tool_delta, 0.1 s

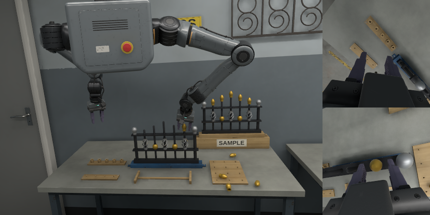R 106 457 1352, -7 87 49, 98 15 -13, 51. L -404 394 1392, -9 98 18, 88 0 48, 44. Base. Camera 1468, -1 24 97, 100 6 0

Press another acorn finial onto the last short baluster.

R501500488 B500500500
